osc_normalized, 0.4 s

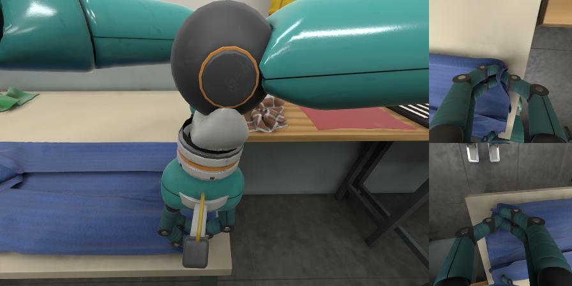R 327 29 800, 0 15 -99, -1 99 15, 0, tips 0 -4 142, 12 6 145, -12 5 144. L 545 21 800, 0 14 -99, 1 -99 -14, 0, tips 0 7 141, 12 -10 145, -12 -8 144. Base. Head 0 35. Camera 196 0 1058, 81 0 -58, 0 -100 0

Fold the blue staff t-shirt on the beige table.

[-0.006, 0.070, 0.133, -0.043, 0.011, -0.001, 1.00, 0.000, 0.000, 0.000, 0.000, -0.010, -0.005, 0.000, 0.000, 0.000, 0.001, 0.077, 0.136, -0.036, -0.006, -0.001, 1.00, 0.000, 0.000, 0.000, 0.000, 0.000, 0.000, 0.000, 0.000, 0.000, 0.000, 0.000, 0.000, 0.000, 0.000]
